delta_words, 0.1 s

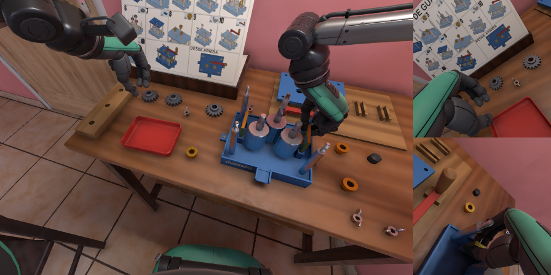R 244 352 278, -6 100 -8, 93 3 -37, 3, tips 15 38 125, 23 55 125, 6 56 125, -10 43 56, -22 42 51. L -162 273 343, 1 100 -1, -27 0 -96, 18, tips 15 -30 125, 24 -63 125, 6 -64 126, -9 -41 66, -21 -39 59. Base. Head 6 46. Camera 1266, -1 81 58, 100 2 0

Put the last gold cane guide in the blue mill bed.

R down 4 tipaway 0 close 3t501516494i498492497m500492496r500500500l501500500 L right 0 close 1t500500500i500500500m500500500r500500500l500500500 B500500500
